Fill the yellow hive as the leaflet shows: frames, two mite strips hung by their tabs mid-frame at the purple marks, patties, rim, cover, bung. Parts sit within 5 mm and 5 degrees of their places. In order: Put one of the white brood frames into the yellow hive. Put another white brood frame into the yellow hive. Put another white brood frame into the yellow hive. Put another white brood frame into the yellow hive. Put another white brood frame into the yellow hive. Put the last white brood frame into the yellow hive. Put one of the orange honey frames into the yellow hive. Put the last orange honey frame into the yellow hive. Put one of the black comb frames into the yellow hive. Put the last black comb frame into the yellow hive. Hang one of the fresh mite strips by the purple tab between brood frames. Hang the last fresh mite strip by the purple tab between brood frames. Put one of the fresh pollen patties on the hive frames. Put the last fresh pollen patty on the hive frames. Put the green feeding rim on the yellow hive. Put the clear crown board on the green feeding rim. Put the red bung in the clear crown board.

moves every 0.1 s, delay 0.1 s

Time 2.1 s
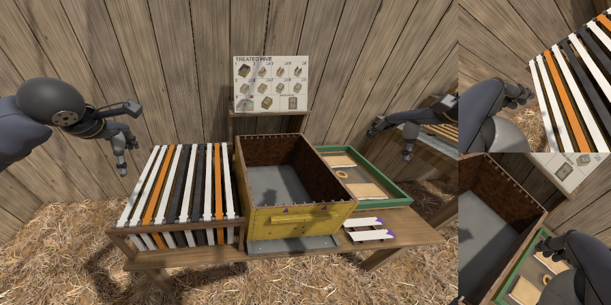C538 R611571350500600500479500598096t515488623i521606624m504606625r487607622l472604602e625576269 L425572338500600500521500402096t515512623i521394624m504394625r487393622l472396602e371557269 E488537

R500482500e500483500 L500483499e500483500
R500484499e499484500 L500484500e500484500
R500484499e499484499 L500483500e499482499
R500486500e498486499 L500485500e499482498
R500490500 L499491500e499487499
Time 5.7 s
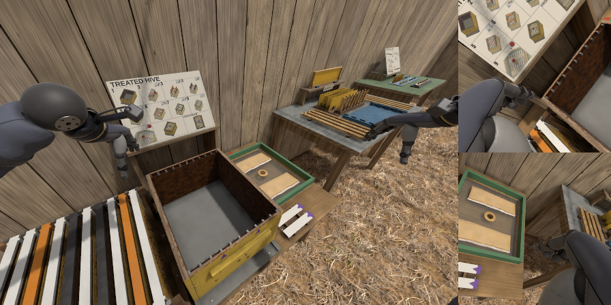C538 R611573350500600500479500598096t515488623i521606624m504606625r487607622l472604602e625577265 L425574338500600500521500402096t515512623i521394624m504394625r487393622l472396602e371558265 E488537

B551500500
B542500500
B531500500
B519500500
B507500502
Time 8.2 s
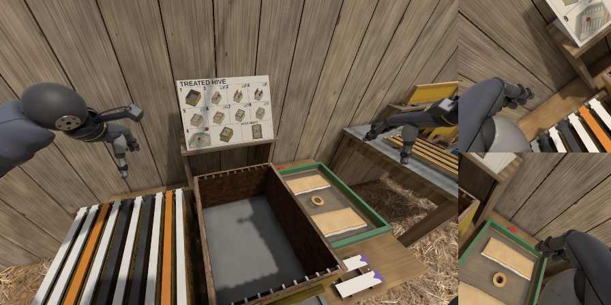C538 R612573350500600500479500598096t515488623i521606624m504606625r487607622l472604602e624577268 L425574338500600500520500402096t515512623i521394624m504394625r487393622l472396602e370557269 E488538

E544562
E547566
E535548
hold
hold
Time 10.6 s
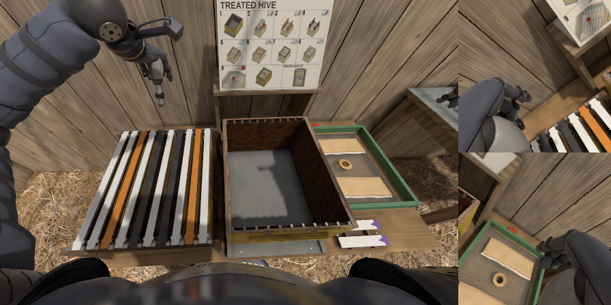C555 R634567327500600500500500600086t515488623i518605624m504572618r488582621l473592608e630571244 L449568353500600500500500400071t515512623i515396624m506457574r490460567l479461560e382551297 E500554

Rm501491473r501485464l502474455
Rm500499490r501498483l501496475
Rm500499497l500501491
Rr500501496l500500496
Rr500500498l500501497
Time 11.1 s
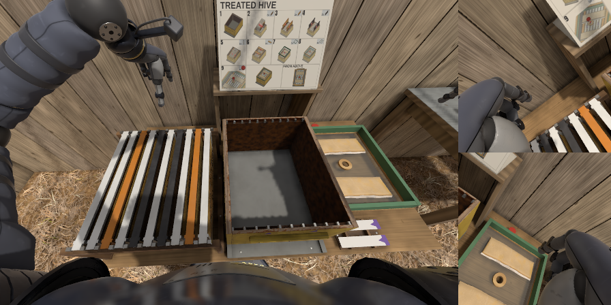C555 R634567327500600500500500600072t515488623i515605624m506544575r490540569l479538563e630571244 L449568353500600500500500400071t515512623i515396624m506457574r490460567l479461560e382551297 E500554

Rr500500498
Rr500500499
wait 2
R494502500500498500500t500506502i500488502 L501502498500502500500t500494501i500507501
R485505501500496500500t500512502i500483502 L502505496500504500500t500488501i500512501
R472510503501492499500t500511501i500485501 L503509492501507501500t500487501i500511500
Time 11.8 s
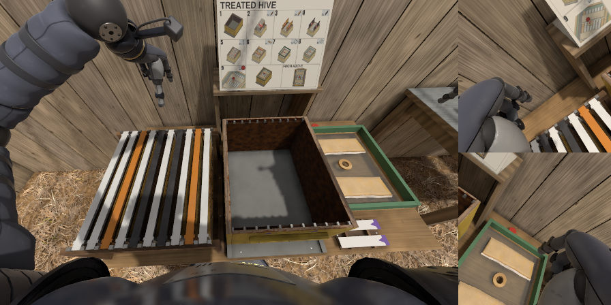C555 R633567327500600500499500600068t515489623i515602625m506543574r490540566l478539560e630572244 L449568353500600500499500400068t515511623i515399625m506457574r490460567l479461560e381552297 E500554

R460513504501489499500t500511500i500489500 L504513489501510501500t500487500i500507499
R452516505501487499500t500509500i500489500 L506516487501512501500t500487500i500509499
R449518505501486499500t500510500i500489500 L507517486501514501500t500487500i500512500
R448518505501485500500t500510500i500489500 L507518485501514501500t500488500i500512500
R447518505501485500500t500509500 L507518485500514501500t500490500i500512500
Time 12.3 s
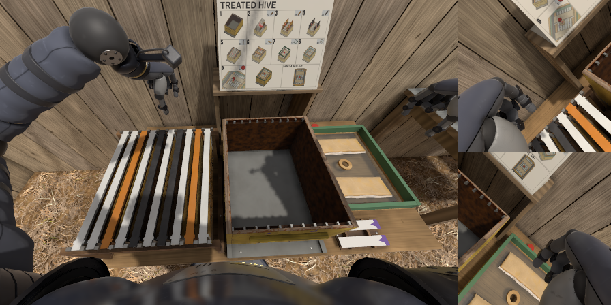C555 R612574329502600502479499598039t515507625i515579626m506543574r490540566l478539560e628578246 L452575347498600502480502402037t515489624i515418625m506457574r490460567l479461560e378556293 E500554

R447518506501485500500t500508500i500494500 L507518485500514501500t500491500i500510500
R447518506501485500500t500509500i500495500 L508518486501514500500t500493500i500505500
R447517506501485500500i500498500 L507518486501514500500t500498500i500503500
R447517505502485499500t500510498i501487497m500500499r500500499l501500499 L507518485501514501500t500501500
R448518506502485499500t500503500i500499500m500501500r500501500l501500500 L507517485501514501500t501493498i501510498m500500499r500499498l500499499
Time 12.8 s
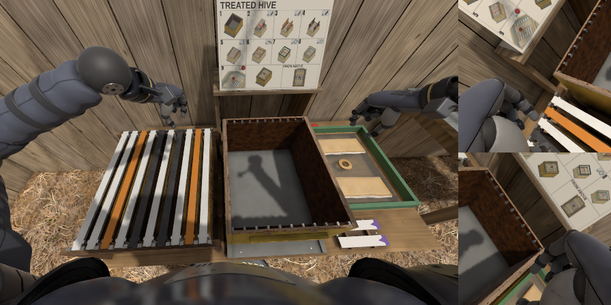C555 R583584332503600503452498588020t515521625i515569626m506543574r490540566l478539560e627579251 L456585340497600504455503411018t515476624i515430626m506457574r490460567l479461560e374561288 E500554

R448518506502484500500t501509498i501493498r500500499l500500499 L507517485501514501500t500498500i500501500m500499500r500500499l500499500
R447518506501485500500t499500500i499505501m500500501r500500501l500499500 L507518486500514501500t500492499i500506499m500500499r500500499l500500499
R447518506501485500500t499499500e475524533 L507518486500514501500t499502501i499496501m500500501r500500501l500501500
R447518506501485500500i499505501l500500501e472524532 L508518485501514500500
R447518505502485499500 L507518485501514500500l500500501
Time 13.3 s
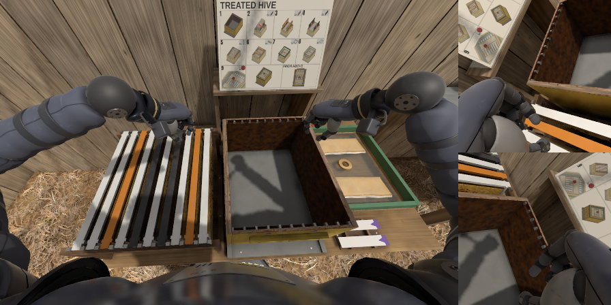C555 R555594335503600506429498571013t515527624i515566625m506543574r490540566l479539559e618588266 L460595332496600506433502425010t515471624i516436625m506457574r490460565l479461559e372565284 E500554

R448517505502485499500 L507518486501514501500
R448517505501485499500 L507518486501514501500
R448518505501485500500 L507517486501514501500
R447518505501485500500 L507518485501514501500
R448518506502485499500 L507518485501514501500
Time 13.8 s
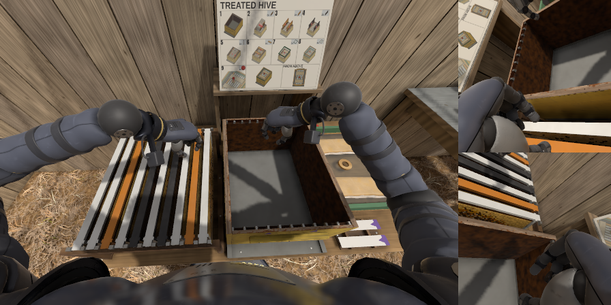C555 R527604338503600509412498548015t515526624i515568625m506543575r490540567l478539560e601597282 L464604324497599509416502445015t515475625i515432626m506457575r490460566l478461560e370569280 E500554

R448517506502485499500 L507517485501514501500
R448518505501485500500 L507518485500514501500e500503499
R448518505501486500500 L508518485500514500500
R448518505502486500500 L508517486501514500500
R448518505502485500500 L507518486501514501500
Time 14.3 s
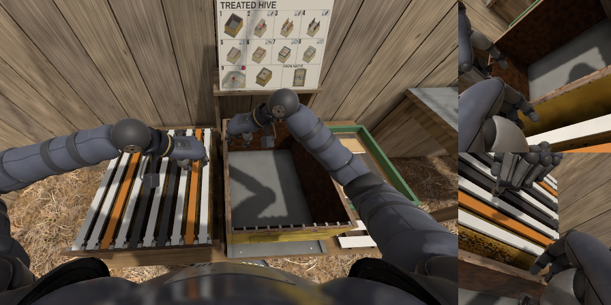C555 R498614341501599511402499522015t515526624i515568625m506543575r490540567l478539560e580601294 L468614316498599512405501469015t515475625i515432626m506457575r490460566l478461560e371571279 E500554

R449520505501485499500 L506520486501514501500
R453523505501487499500 L506523487501513501500
R465530504501490500500 L505530490500509501500
R479536503501494501500 L503536493500506500500
R491531501501497501500 L502530497
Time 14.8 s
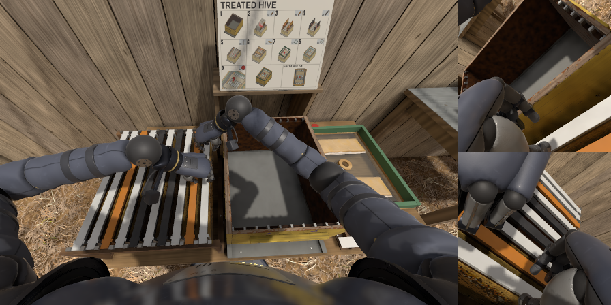C555 R473626343500599513400501497015t515526624i515568625m506543575r490540567l478539560e560602300 L472626310499599514400500492015t515475625i515432626m506457575r490460566l478461560e373577279 E500554

R498520500 L501520499
R500509500 L500509499
L500503500
hold
R501500500
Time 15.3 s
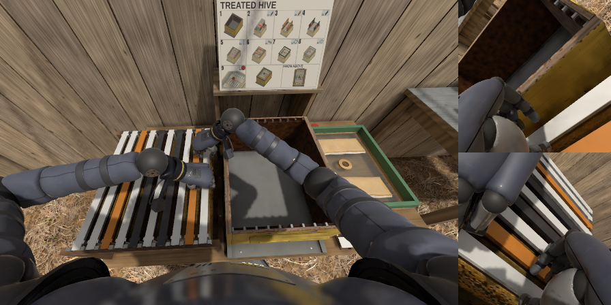C555 R470636344499599514400500494015t515526624i515568625m506543575r490540567l478539560e558605298 L472636309499599514400500495015t515475625i515432626m506457575r490460566l478461560e373581278 E500554

hold
hold
R500503500 L500502500
R500507501 L500506500
R499511501 L500510500
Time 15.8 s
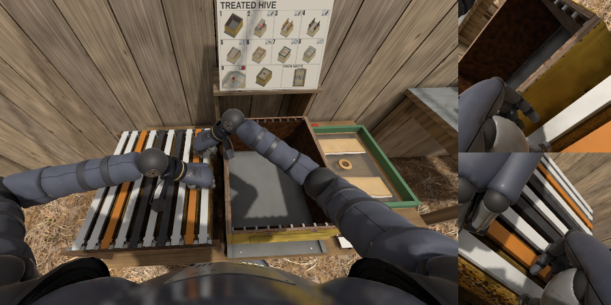C555 R471637344499599514400500495015t515526624i515568625m506543575r490540567l478539560e558605298 L472637309499599514400500494015t515475625i515432626m506457575r490460566l478461560e373581278 E500554

R499512501 L500512500
R500510500 L500511500
R500508500 L500508500
hold
L499502499t501502500
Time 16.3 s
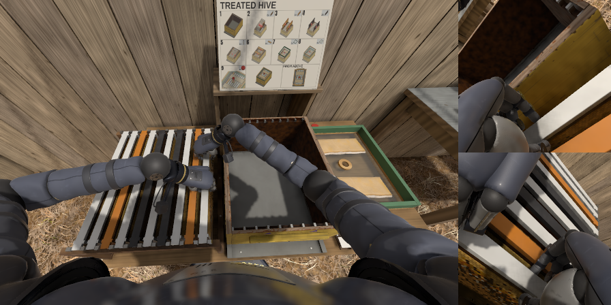C555 R470642344499599514400500495014t515526624i515567625m506543575r490540567l478539560e558607297 L472641309499599514400500495014t514473624i515432626m506457575r490460566l478461560e374583278 E500554

R500502500t500504500 Lt501500500i500505500
Ri500501500 Li500506500
Rt500504500 Li500506500
Rt500504500 Lt501494499i501508498r500500499l501500499
Rt501507498i501493498m500500499r500500499l500500499 Lt503476492i504524490m500500497r500500497l501500498
Rt503523492i504476492m500500497r500500497l501500497 Lt506461483i508537480l501500497
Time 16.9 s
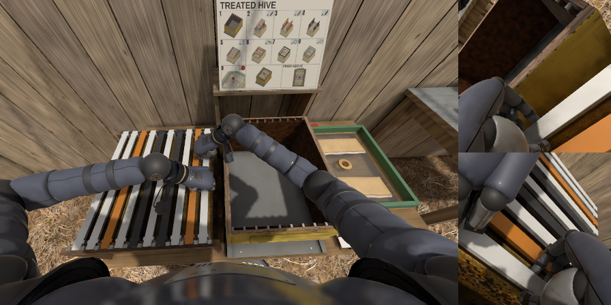C555 R470642344499599514400499495010t515530624i515567625m506543574r490540567l478539560e558607297 L472641309499599514400500495010t514472624i515437626m506457574r490460566l479461559e374583277 E500554

Rt505537482i507463482 L499501500t506457479i509541476m500500497r500500497
Rt505540479i507460479m500500497r500500497l501501497 Lt506457478i509541475m500500497r500500497l501500497
Rt505541478i507460478m500500497r500500497 Lm500500497r500500497
Rm500500497r500500497l500500498 Li509542475m500500497r500500497l500500498
Rm500500497r500500497l500500498 Lt506459478m500500497r500500497l500500498
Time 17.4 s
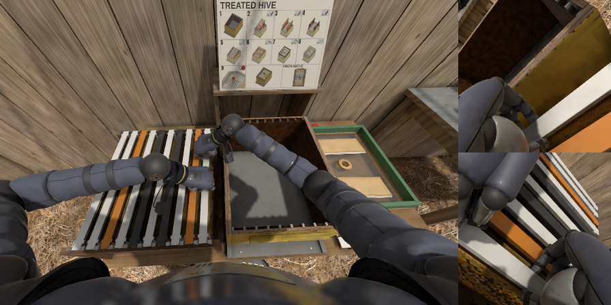C555 R470642344499599514400500495007t515532624i516565625m506544570r490540562l479540556e558607297 L472642309499599514400500494008t514470624i515437625m506456569r490460561l479461555e374583277 E500554

Rm500500497r500500497l500500498
Lt506460479m500500497r500499497l500499498
R499500499m500500497r500501497l500501498 L501500500
R499497499 L501496500m500500497
R499491499 L501491500m500499498r500499499l500499499
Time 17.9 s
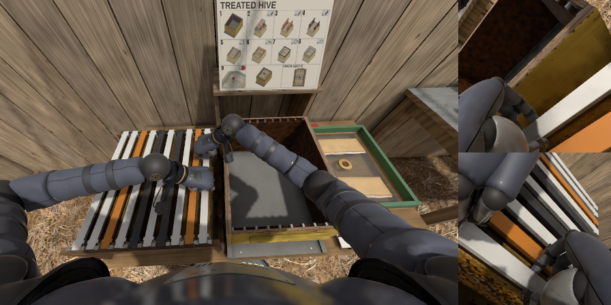C555 R470642344499599514400500495007t515532624i516565625m506544565r490541558l478541553e558607296 L472642309499599514400500494008t514469623i515436625m507456565r490459557l479460552e374583277 E500554

R499483499t506540478m500501498r500501499l500501499 L501483500
R500473499 L501473500
R500463499 L501461499m500499499r499498499l500499499
R500453499500500500500r499501499 L501454499
R500447499 L501448499e498477510
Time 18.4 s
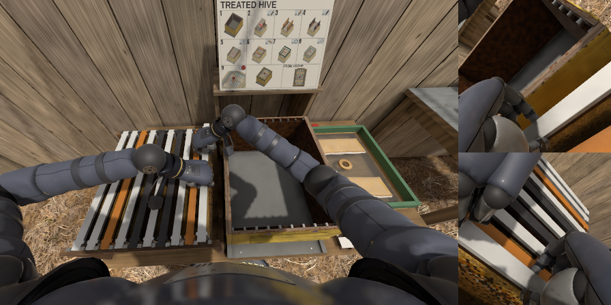C555 R470630344499599514400500495007t515532624i516565625m506545563r490542556l478542551e558604299 L472629309500599514400500494009t515469624i516436625m507455563r490457556l478458551e373580278 E500554

R500444499 L500446499e498475511
R500444499 L501444499e499476511
R500444498 L501444499e502476512
R500443498 L501444499e503476512
R500444499 L501444499e505476513
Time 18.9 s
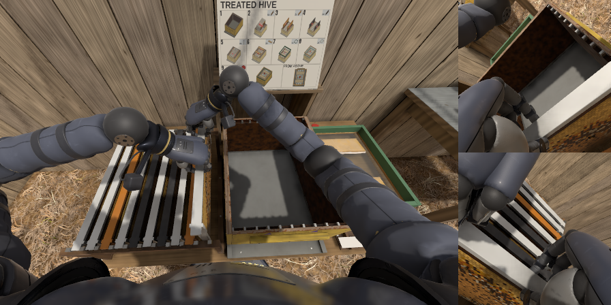C555 R470602344499599514400500495007t515532624i516565625m506545563r490542556l478542551e556592307 L472602309500599514400500495009t515469624i516436625m507455562r490457556l478458551e372567283 E500554

R500445499e497464517 L501445499e505475512
R501447499e500461516 L501447499e507475513
R506454500e507462513 L506454500e511479514
R513464500e512470508 L513464501e516483519
R524477503e519484502 L524476503e524487525
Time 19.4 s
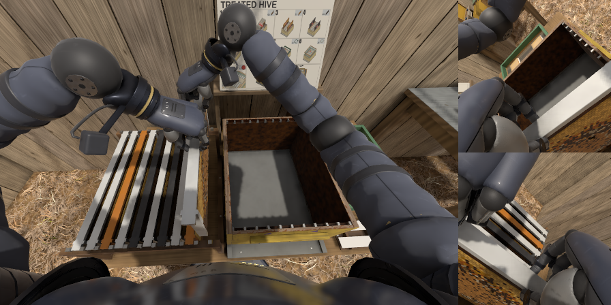C555 R472576344499599514400500495007t515532624i516565625m506545563r490542556l478542551e555574315 L474576309500599514400500494009t515469624i516436625m507455562r490457556l478458551e376555290 E500554

R535487505e530488499 L535486505e531490530
R545494506e540492495 L545494507e540491533
R551496507e541498491 L551497507e545492533
R553497507e537502489 L554498507e549493531
R552498506e536503487 L553498507e550493526
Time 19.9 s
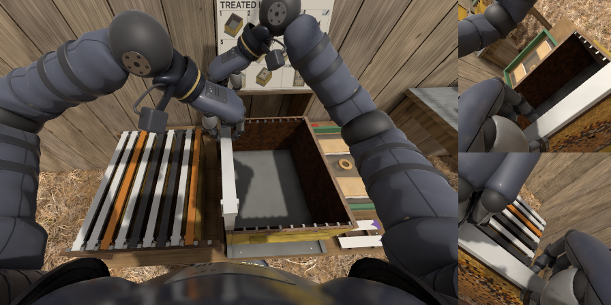C555 R493572348499599514400500495007t515532624i516565625m506545563r490542556l478542551e571569314 L495572313499599513400500495009t515469624i516436625m507455562r490457556l478458551e393550305 E500554

R552498506 L552498507e549491521
R552498507 L551497507
R551498507 L550498507
R548497506 L549497506
R541497505 L541498505
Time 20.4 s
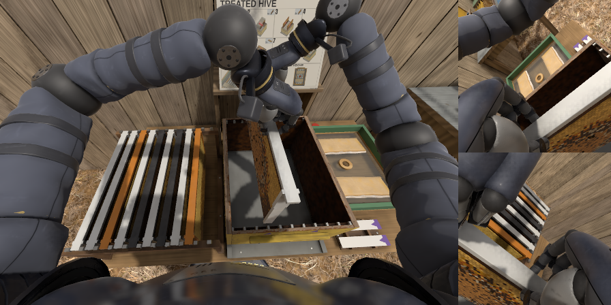C555 R521572352499599514400499495007t515532624i516565625m506545563r490542556l478542551e589570306 L523572317499599513400500495009t515469624i516436625m507455562r490457556l478458551e420546316 E500554

R532497503 L532497504
R521497502 L520497502
R512497500 L512496500
R504496499
R500496498 L500496499
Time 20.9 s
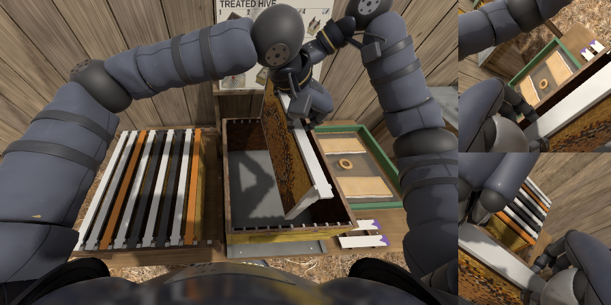C555 R534573355499599514400500495007t515532624i516565625m506545563r490542556l478542551e596570301 L536572320499599514400500495009t515469624i515436625m507455562r490457556l478458551e435545318 E500554

hold
hold
R499501498500501500500 L498501498500501500500
R499506497 L498506498
R500514497500501499500 L498515498500501500500
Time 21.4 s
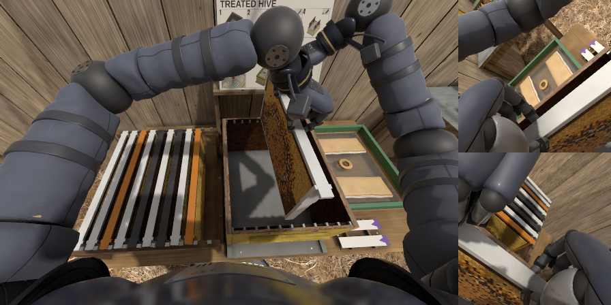C555 R534574355499599514400500496007t515532624i516565625m506545563r490542556l478542551e597570301 L536574320499599514400500495009t515469624i516436625m507455562r490457556l478458551e435545318 E500554

R500521498 L498522498
R500529499e506514489 L499529499
R499534498e506516487 L500533499
R499540498e506519486 L499540498
R499545498e505522485 L499546498
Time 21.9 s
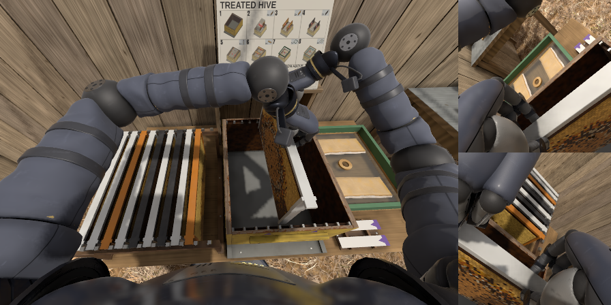C555 R535591355500599514400500496007t515532624i516565625m506545563r490542556l478542551e599578297 L536590320500599513400500496009t515469624i516436625m507455562r490457556l478458551e433554318 E500554

R499548498e503522485 L499548498
R499548498e502521485 L499547499501500500500
R500547498e501519486 L499546498
R499544498e500517488 L499544498t504460479
R499536498t507540479r500501500 L499537499
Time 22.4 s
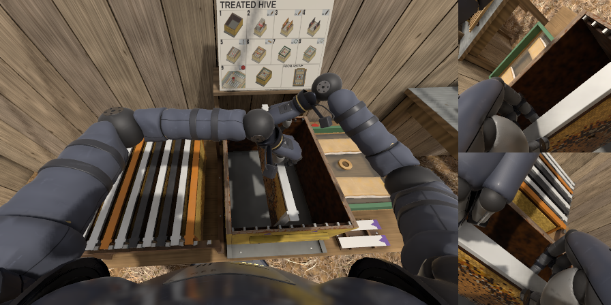C555 R535618354500599513400500496007t515532624i516565625m506545563r490542556l478542551e600589289 L536617319499599514400500496009t515469624i516436625m507455562r490457556l478458551e432569316 E500554

R499528498 L499529499
R499518498 L500517499
R499510497 L500509498
R499502497 L500501498
hold
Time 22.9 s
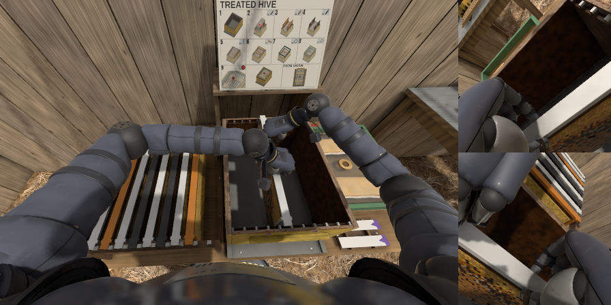C555 R535631354500599514400500496008t516532624i516565625m506545563r490543556l478542551e599594286 L536631319499599514400500496009t515469624i516436625m507455562r490457556l478458551e432578313 E500554

hold
R499499499 L500499499
R499502499 L501503500
R499505498500499500500 L501506499
R499507498 L500507499500499500500
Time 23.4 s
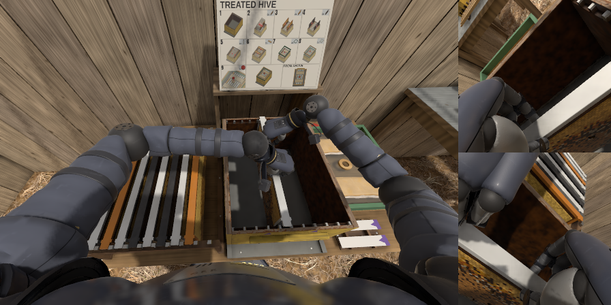C555 R535633355500599514400500496008t516532624i516565625m506545563r490543556l478542551e599595286 L536633320499599514400500496009t515469624i516436625m507455562r490457556l478458551e432579313 E500554

R499507498 L499507499
R499506498 L499506499e501502499
R499504498 L500505499e501500500
R499502498 L500503499e501500500
R499499498 Le501500500
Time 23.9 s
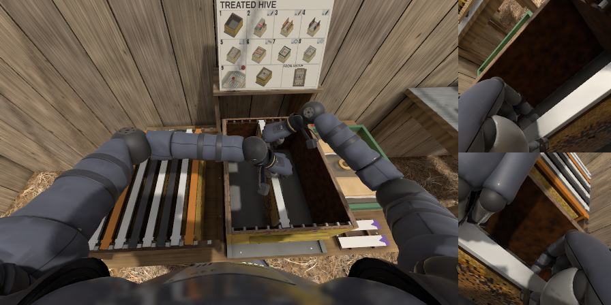C555 R535638354500599514400500495008t516532624i516565625m506545563r490543556l478542551e598597285 L536638319499599514400500495009t515469624i516436625m507455562r490457556l478458551e433581312 E500554

hold
hold
R499499499t503522492i503478492 L499500499t501478492i504524491
Rt501500500i500499500 Lt499500500i500501500
Rt500499500i500502500 Lt500501500i499498500
Rt500498500i500503500 Lt500502500i499498500
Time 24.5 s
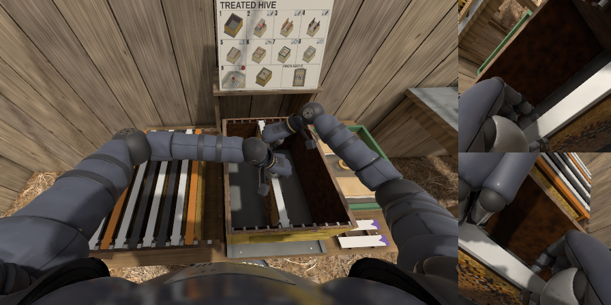C555 R535638355500599514400500495009t516530624i516565625m506545563r490543556l478542551e598597285 L536638320500599514400500495010t515470624i516435626m507455562r490457556l478458551e433582312 E500554

R500500499t500499499i500503500 Lt500503499i500497499
Ri500502500 L500500500t500503500
Ri500499500 Li500498500
Ri500496500 Li500500501m500501504r500502504l501501503
R500496500 L500496499i500501500m500501506r500501504l500501503
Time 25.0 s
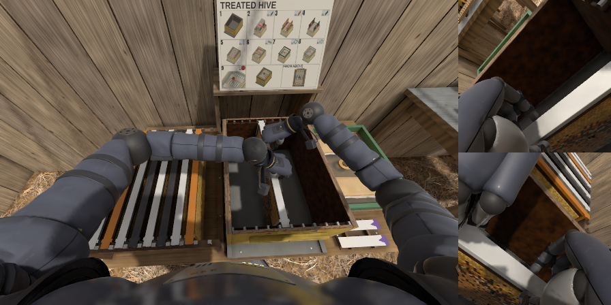C555 R535638355500599514400500495014t515528624i516569625m506545563r490543556l478542551e598597285 L536638320499599514400500495017t515474624i515431625m507455562r490457556l478458551e433582312 E500554

R500490500 L500490499m500500506r500502507l501502506
R498482500 L497482500m500500504r500500504l500501503
R494475499 L493475499r500499503
R483476497t500497501i500501500m500499504r500498503l501498502 L483476497m500500502r500500502l500500502
R469485495m500498507r500497504l500499503 L469485496m500500502r500500502
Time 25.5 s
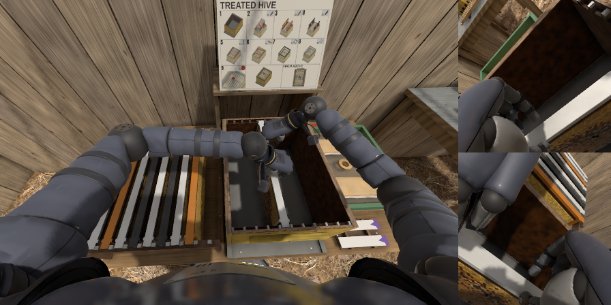C555 R533632355500599514400500495012t515528623i516565625m506545563r490543556l478542551e598595287 L535632320499599514400500495016t514475624i516432625m507456570r490458563l478460556e431579314 E500554

R456493494i499502500m500499507r500498507l500498506 L456494494m500500502e458492495
R449498494i499502500m500500506 L449498494m499500502r500501501l501500501
R447499493m500501504r500500504l500500503 L447499493l501500501
R447499492m500500502l501500502 L447500492m500500502r500501501
R447499492m500500502r500500502 L447500492l500501501
